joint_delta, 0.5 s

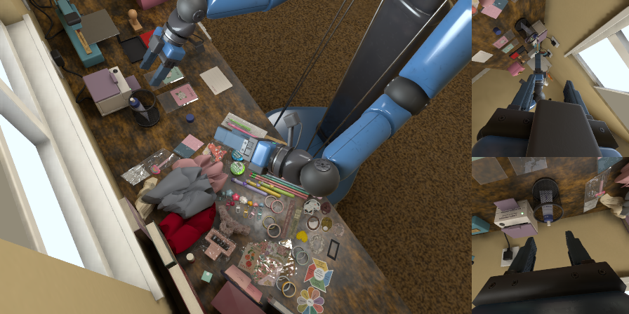R joints 1 7 95 0 -62 0, 624 -227 944, 65 -1 -76, 2 100 0, 56. L joints 12 8 92 73 -81 51, 567 102 1049, 40 -88 -26, 64 6 77, 56. Torso joints 776. Camera 770 406 1708, -26 -34 -90, -85 52 5

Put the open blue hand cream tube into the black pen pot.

R500496513500491500500 L500500501500500500500
